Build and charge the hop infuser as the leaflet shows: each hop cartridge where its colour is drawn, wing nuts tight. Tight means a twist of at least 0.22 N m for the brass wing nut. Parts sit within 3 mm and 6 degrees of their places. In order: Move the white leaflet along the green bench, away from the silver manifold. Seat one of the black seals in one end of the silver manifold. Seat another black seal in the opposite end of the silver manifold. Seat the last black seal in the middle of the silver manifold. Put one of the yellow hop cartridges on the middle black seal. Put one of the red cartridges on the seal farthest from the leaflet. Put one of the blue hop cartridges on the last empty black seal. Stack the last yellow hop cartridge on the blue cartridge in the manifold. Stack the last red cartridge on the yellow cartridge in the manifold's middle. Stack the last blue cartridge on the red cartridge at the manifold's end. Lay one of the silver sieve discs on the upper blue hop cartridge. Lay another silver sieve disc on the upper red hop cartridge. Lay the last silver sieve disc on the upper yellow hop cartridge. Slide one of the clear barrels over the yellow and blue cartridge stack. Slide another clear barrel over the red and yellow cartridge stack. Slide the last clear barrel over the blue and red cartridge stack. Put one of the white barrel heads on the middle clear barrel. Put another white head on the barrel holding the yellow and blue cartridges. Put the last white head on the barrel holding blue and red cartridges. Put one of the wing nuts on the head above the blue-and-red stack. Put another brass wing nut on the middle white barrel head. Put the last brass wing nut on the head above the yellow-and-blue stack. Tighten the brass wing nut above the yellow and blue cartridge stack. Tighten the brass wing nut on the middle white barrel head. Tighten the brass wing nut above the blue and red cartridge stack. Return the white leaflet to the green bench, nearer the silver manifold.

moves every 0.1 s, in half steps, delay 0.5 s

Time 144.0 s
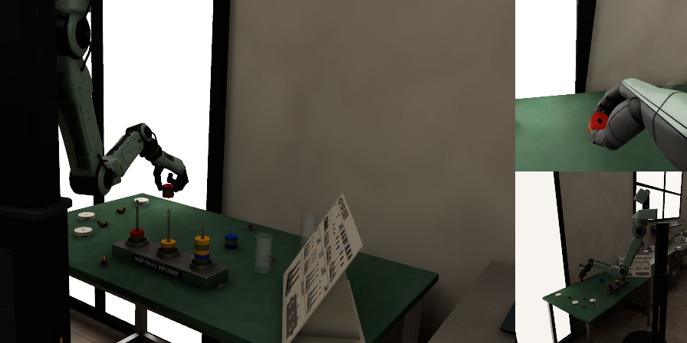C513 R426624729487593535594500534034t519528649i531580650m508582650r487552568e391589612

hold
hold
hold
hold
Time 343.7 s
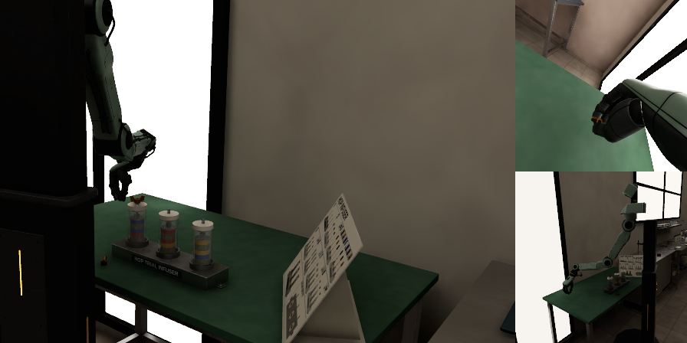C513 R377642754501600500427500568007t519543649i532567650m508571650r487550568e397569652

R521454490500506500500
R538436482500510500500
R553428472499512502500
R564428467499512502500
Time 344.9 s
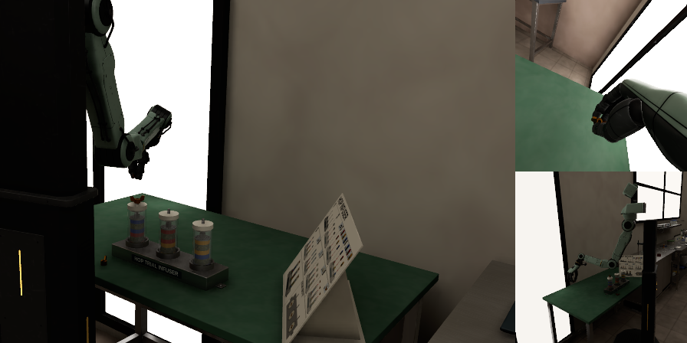C513 R397616744500600501437499578007t520543649i532567650m508571650r487552567e401574641

B498500500
B491500500
B482500500
R499496494 B473500500
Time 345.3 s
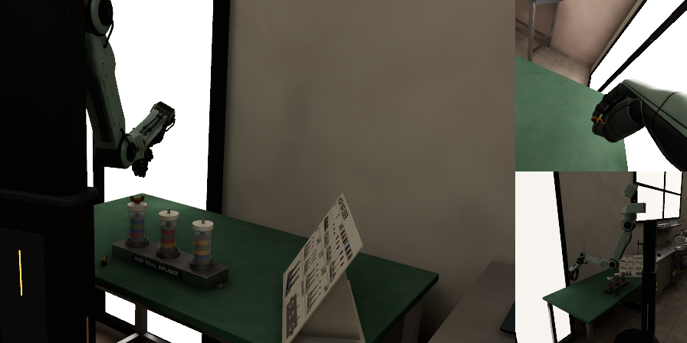C513 R399614743500600501439500579007t520543649i532567650m508571650r487552567e402574640

B465500500
B457500499
B451500499
Rm499494497 B446500500
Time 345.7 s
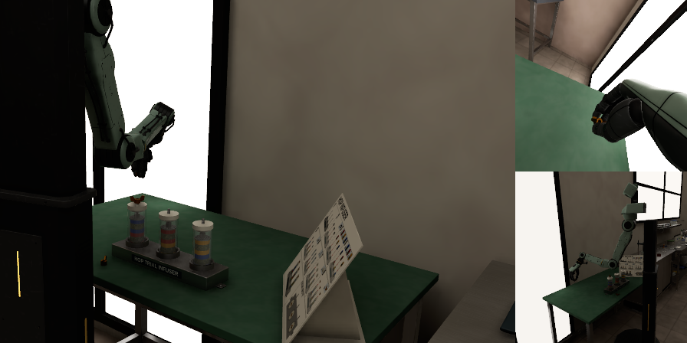C513 R399615741500600500439500579007t520543649i532567650m508571650r487552567e402574638

B443500500
B441500500
B440500499
B442500499
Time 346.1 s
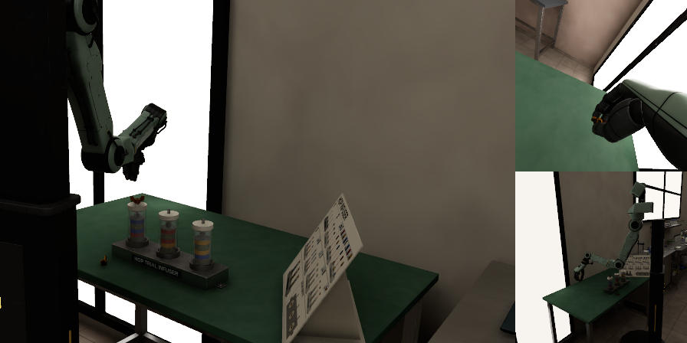C513 R394614724500600500439500579007t520543649i532567650m508571650r487552567e398574624

B445500500
B448500500
B454500500
B461500500
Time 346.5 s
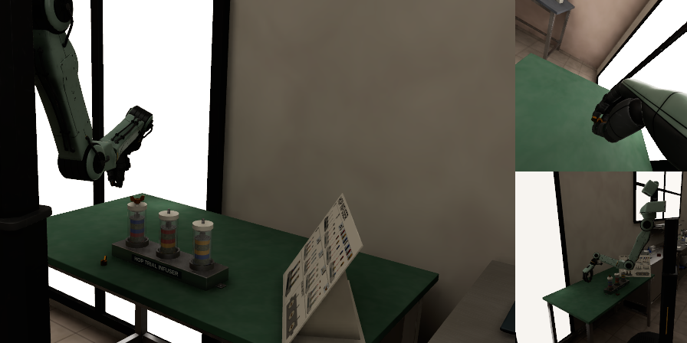C513 R387614699500600500439500579007t520543649i532567650m508570649r487552567e390574600

B469500500
B478500499
B487500500
hold
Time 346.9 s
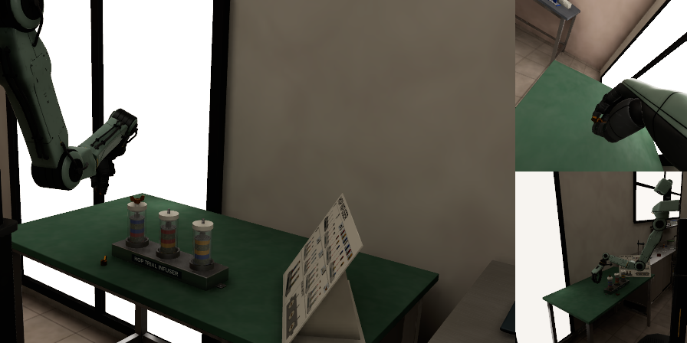C513 R380614676500600501439500579007t520543649i532567650m508570649r487552567e383574576

hold
hold
hold
hold
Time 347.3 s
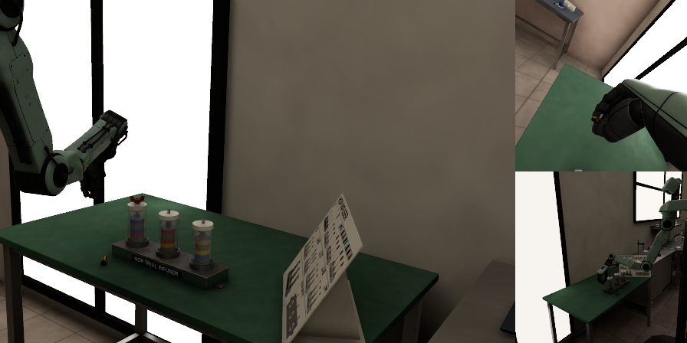C513 R376614664500600501439500579007t520543649i532567650m508570649r487552567e379574561

R502488497500502500500
R510476495500504500500
R532466487500508500500
R553460477500514500500
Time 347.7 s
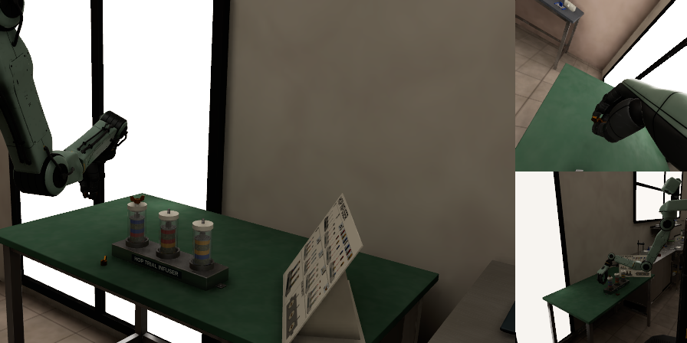C513 R376614664500600500439500579007t520543649i532567650m508570649r487552567e379574561

R572462465500516500500
R585468457500516500500
R589478455500516500500
R589484457500518500500t500509498i498494498m500495498
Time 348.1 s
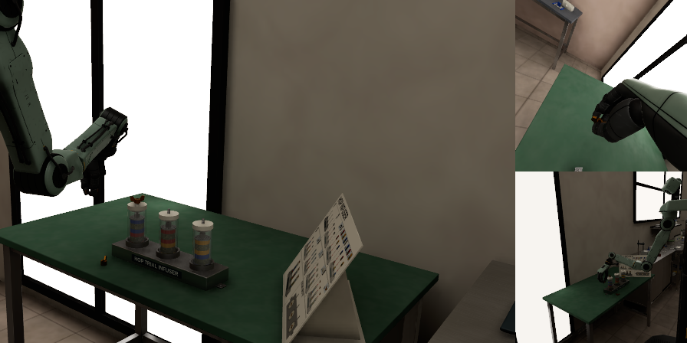C513 R378611663500600501441500580007t520543649i532567650m508570649r487552567e379574561

R590488456498518499500
R591492454498518499500
R591496454500518500500
R593498455500518500500
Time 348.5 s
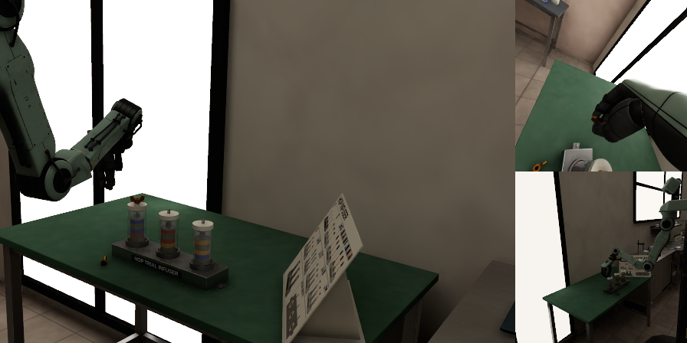C513 R395603655500600501451499587007t520543649i532567650m508570649r487552567e383576557

R591504454498516499500
R587508456498516499500
R580516461498516499500
R567524467499514497500
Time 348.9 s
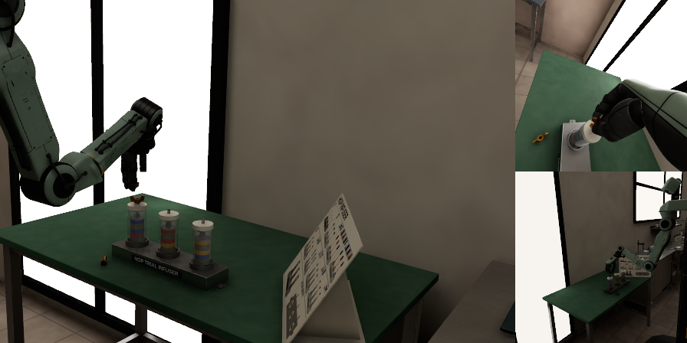C513 R415600645500600502464498593007t520542649i531566650m508570649r487552567e387577552

R542526479499510497500
R515524491498506499500
R504514498
hold
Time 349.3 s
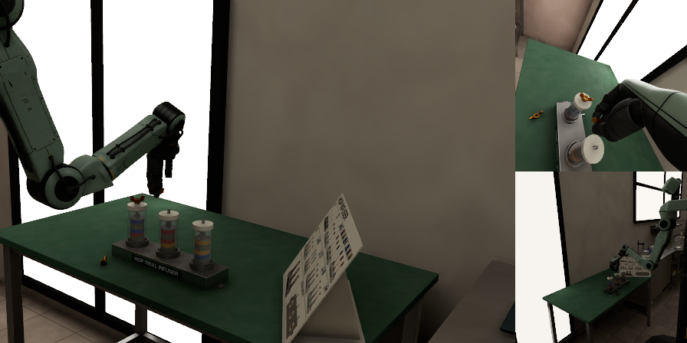C513 R435602635499600502476498597007t520542649i531566650m508570649r487552567e392577548

hold
hold
hold
R497504501500498500500
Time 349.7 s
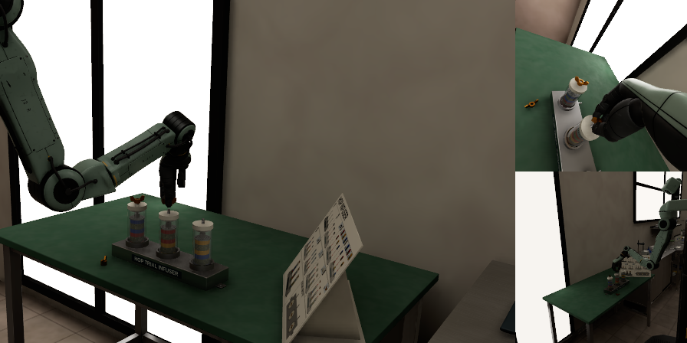C513 R442607631500600501482499598007t520542649i531566650m508570649r487552567e394577545

R496510502498498499500
R498512503498498499500
R499512502
R500514500
R500514500
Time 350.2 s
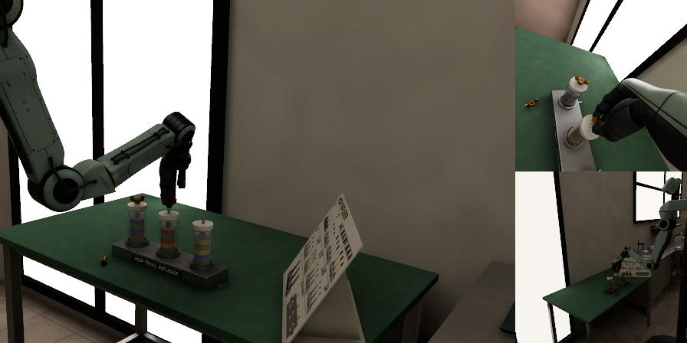C513 R442607631500600501482499598007t520542649i531566650m508570649r487552567e393577545

R500512500t500510497i499497499
R499508502
hold
hold
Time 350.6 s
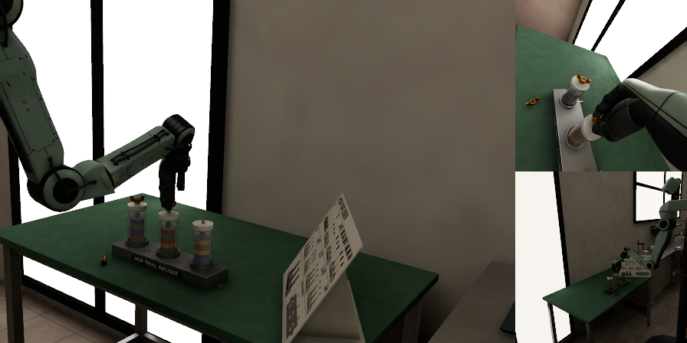C513 R442610632501600501481500598007t520542649i531566650m508570649r487552567e393577545

Rt500508498i499498499m500497499
Rt500503500i500499500m500499500
R499502502t500499500i500501500m500501500
R500500500
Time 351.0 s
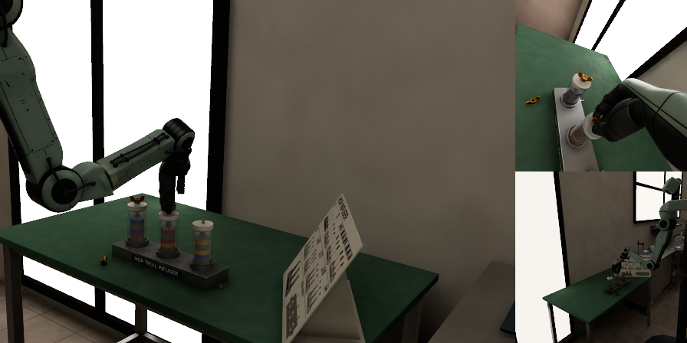C513 R442612631501600501481499598007t519542649i531566650m507570649r487552567e393577545

R500490500i500501500m500501500
R500476500t500499500i500501500m500501500
R497452501500496500500t500497500i500503500m500503500
R488438500499490502500t500494499i500509500m500507500r500498503
R462442500499480502500t500492499i500512500m500510500r500497507
R432462499499472502500t500491499i500513500m500512500r500497508
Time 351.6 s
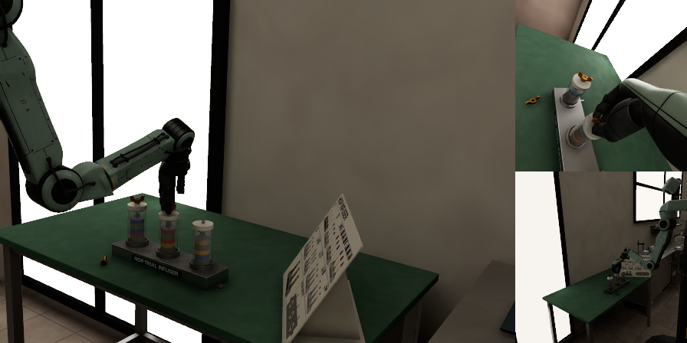C513 R442612631501600501481500598010t519540650i531567650m507571649r487552567e393577545

R410488499500468500500t500490500i500512500m501512500r500498508
R401514498500466500500m501507500
R402536497499464502500m500502500r500500504
R410550497499464502500t500499500
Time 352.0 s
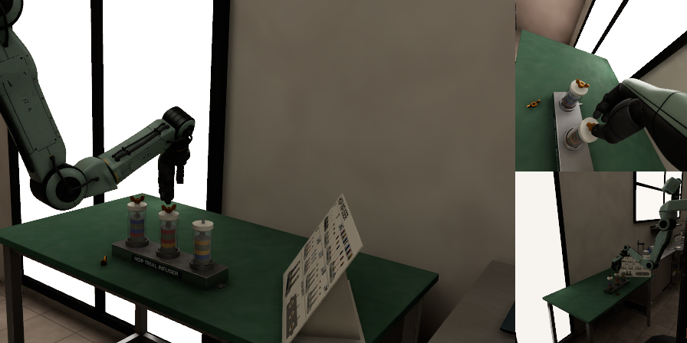C513 R441602631501600501477499597016t519537649i531570650m507575649r487552568e395576547

R423564498499464502500m500498500
R432576499499466502500
R441586500499466502500
R451592499499464502500
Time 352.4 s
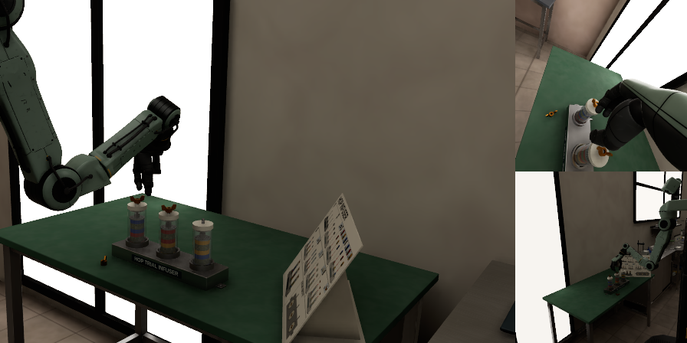C513 R423599631501600501455500590042t519526649i531586650m508589649r487548578e390578546

R463594498501464503500
R475596498502466501500
R486592500502470501500
R491580499500474500500
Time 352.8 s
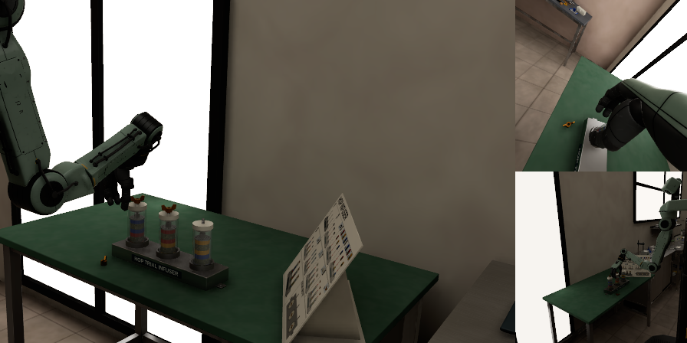C513 R403615631501600500430501572042t519525649i531587650m508587649r487549580e382580543

R496556500500484500500
R500534500501494498500
R501516498
hold
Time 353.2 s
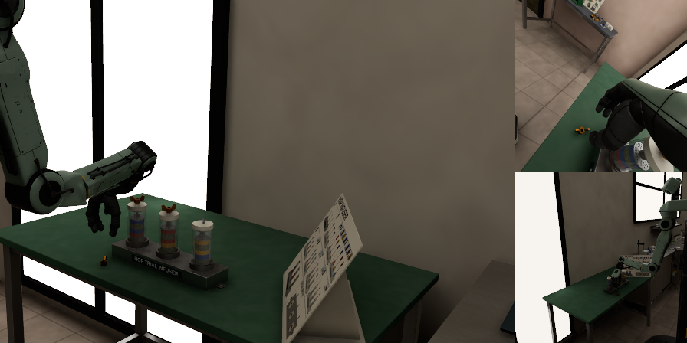C513 R396634631500600499415500553042t519525649i531587650m508587649r487549580e382579545

hold
hold
hold
R500510500t500504500i500497500m500497500
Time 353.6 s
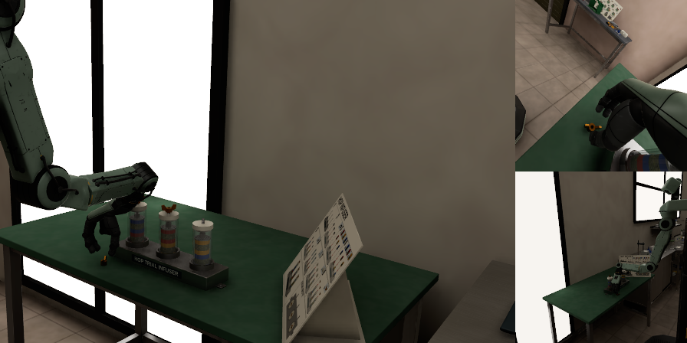C513 R395647631500600499409500541042t519525649i531587650m508587649r487549580e384578549

R500522500501500503500t500505500i500496500m500496500
R500526500t500505500i500496500
R502526501t500504500i500496500m500496500
R500520500t500504500i500496500m500496500
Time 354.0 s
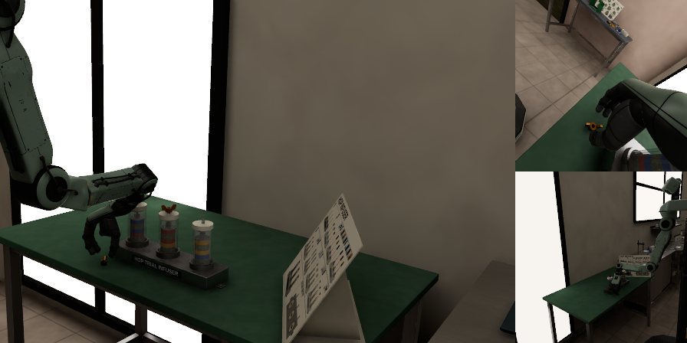C513 R395648631501600500409501541042t519525649i531587650m508587649r487549580e384578548

R500510500t500504500i500496500m500496500
Rt500504500i500496500m500496500
Rt500504500i500496500m500496500
R500502500t500504500i500496500m500496500
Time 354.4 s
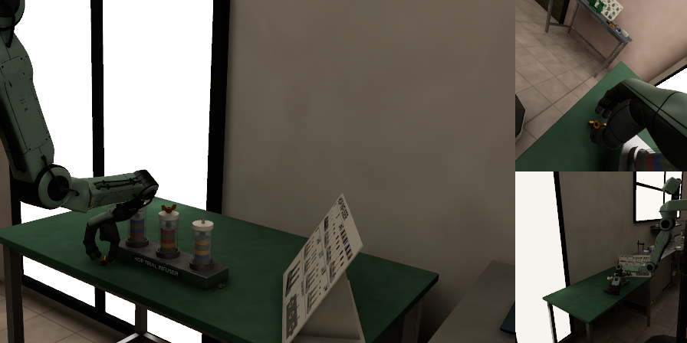C513 R395652631499600500409499541033t519530649i531583650m508583649r487549580e385578549

Rt500504500i500495500m500496500
Rt500505500i500495500m500496500
Rt500505500i500495500m500496501
R498502499t500505500i500495500m500496501
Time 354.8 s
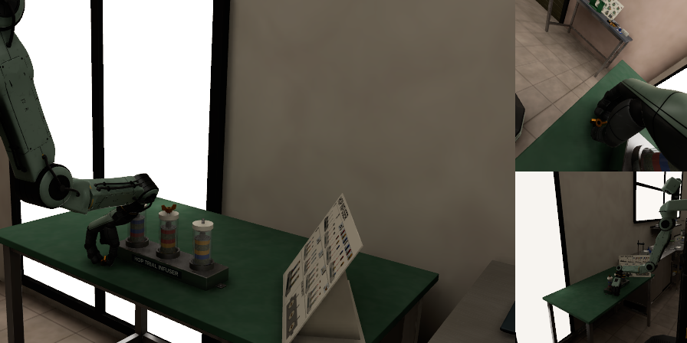C513 R395655631499600500409499541024t519535649i531578650m508578649r487549580e385577550

Rt500506500i500495500m500495500
Rt500501499i500495500m500499499
Rt500504499i500499500m500498499
Rt500508498i499498499m500496499r500500499
